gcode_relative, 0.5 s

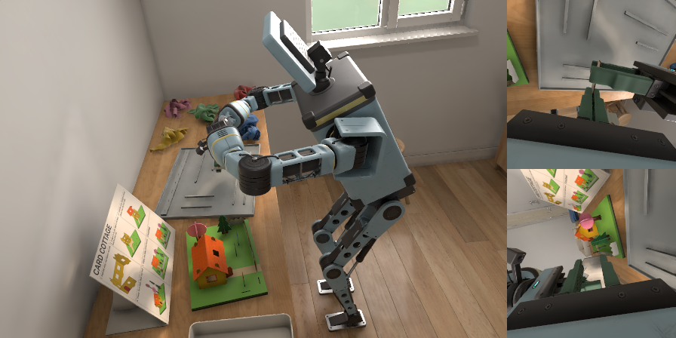R 521 9 181, 8 93 -37, -3 -37 -93, 31. L 479 15 183, -4 -35 -93, -10 -93 36, 1. Base. Camera 351 1296 1036, 2 -82 -57, -99 4 -10

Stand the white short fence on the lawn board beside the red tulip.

T1 G91 G1 X0.0 Y0.0 Z0.0 A0.0 B-0.1 C-0.1 S48.3
T2 G91 G1 X0.0 Y0.0 Z0.0 A0.0 B0.0 C0.0 S0.0
